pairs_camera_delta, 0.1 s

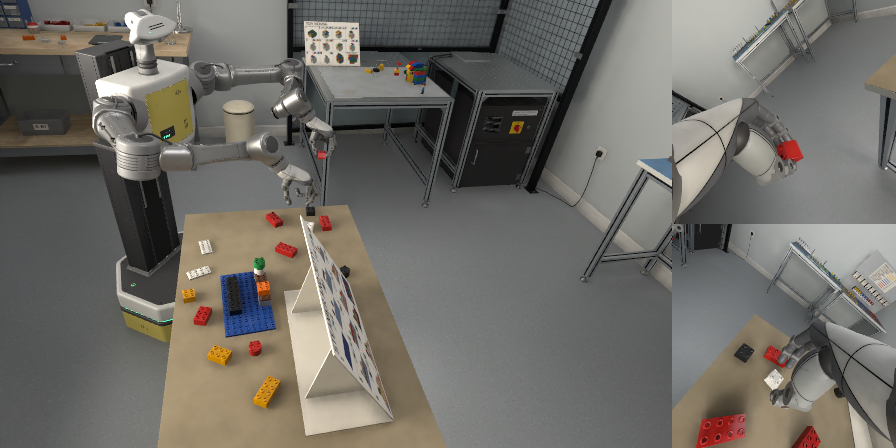R -125 -78 1407, -7 81 59, 98 -3 17, 43, tips 14 21 134, 25 80 135, 7 80 136, -11 43 71. L -55 -284 1705, -7 80 59, -100 -4 -5, 25, tips 15 -29 133, 26 -70 135, 7 -70 135, -11 -47 60. Base. Camera 884, 7 -80 -59

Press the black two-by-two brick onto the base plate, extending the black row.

R: position x=+14 y=-10 z=+48 rotation rx=+0.2 ry=+0.8 rz=+0.7 grip=-1 thumb thumb_x=+0 thumb_y=+0 thumb_z=-1 middle middle_x=+0 middle_y=+0 middle_z=+0 ring ring_x=+0 ring_y=+0 ring_z=+0 | L: position x=+0 y=+0 z=+0 grip=-15 thumb thumb_x=-6 thumb_y=-41 thumb_z=-18 index index_x=-3 index_y=+21 index_z=-8 middle middle_x=-1 middle_y=+18 middle_z=-8 ring ring_x=+0 ring_y=+1 ring_z=+0 | base forward=+0 left=+0 turn_left=+0.0
